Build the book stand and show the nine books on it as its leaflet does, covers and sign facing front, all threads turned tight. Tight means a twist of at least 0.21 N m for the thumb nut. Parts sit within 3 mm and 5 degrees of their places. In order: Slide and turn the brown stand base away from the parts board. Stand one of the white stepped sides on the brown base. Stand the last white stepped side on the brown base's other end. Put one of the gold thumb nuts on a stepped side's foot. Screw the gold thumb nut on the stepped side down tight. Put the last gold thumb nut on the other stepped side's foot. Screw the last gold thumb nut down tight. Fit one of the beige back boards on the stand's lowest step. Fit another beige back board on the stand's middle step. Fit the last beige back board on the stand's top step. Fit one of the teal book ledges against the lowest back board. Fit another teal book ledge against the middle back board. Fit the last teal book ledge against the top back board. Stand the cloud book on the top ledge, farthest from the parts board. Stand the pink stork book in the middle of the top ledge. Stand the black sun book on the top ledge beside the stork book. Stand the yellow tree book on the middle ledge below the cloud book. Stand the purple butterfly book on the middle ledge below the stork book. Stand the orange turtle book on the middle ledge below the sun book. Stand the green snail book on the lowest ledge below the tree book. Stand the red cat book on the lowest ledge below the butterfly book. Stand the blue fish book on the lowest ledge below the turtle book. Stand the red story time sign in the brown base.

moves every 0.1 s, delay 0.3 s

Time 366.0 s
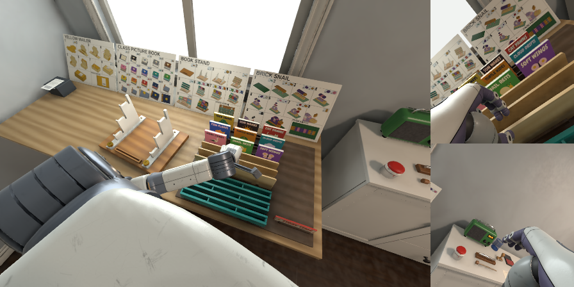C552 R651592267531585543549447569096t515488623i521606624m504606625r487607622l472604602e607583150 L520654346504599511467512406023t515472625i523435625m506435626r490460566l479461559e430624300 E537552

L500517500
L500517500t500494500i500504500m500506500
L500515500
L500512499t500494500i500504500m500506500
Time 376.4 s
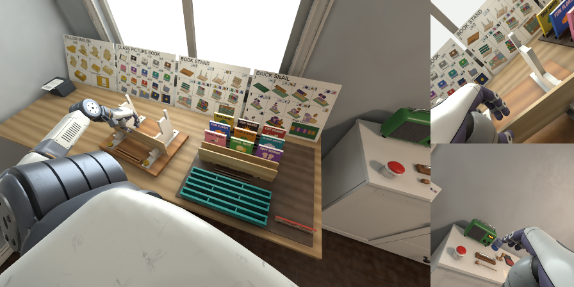C552 R651593267531585543549447569096t515488623i521606624m504606625r487607622l472604602e607583150 L404648391501600507451507413023t515472625i524435625m507434625r490460566l478461560e389594287 E537552

L553485483500498499500e498499494
L556496482500498499500e500502496
L558502482501497499500
L557505482501497499500
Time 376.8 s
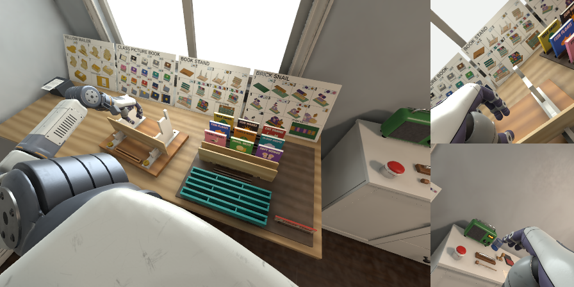C552 R651593267531585543549447569096t515488623i521606624m504606625r487607622l472604602e607583150 L416632388502600507452507412023t515472625i524435625m507434625r490460566l478461560e386590284 E537552

L557506482
L557507482500498499500
L557507483500497499500
L556507483500497499500
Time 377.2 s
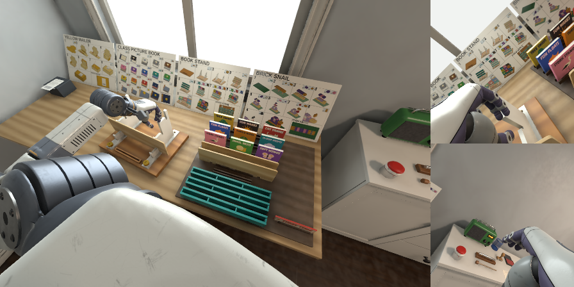C552 R651593267531585543549447569096t515488623i521606624m504606625r487607622l472604602e607583150 L439632381502600509456509411023t515472625i524435625m507434625r490460566l478461560e387593284 E537552

L557507482501498499500
L556507482501498499500
L557507482500498499500
L557506482500497499500
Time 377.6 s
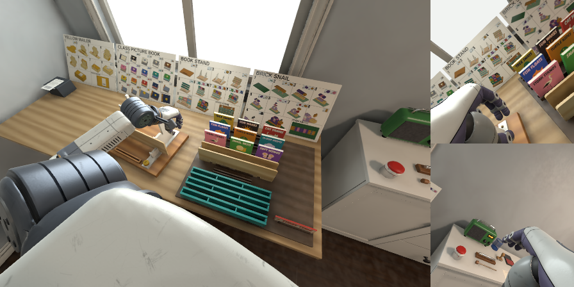C552 R651593267531585543549447569096t515488623i521606624m504606625r487607622l472604602e607583150 L462635374502600509459509409023t515472625i524435625m507434625r490460566l478461560e393600289 E537552

L557507482
L557507482501498499500
L557507482501498499500
L556508482500497499500
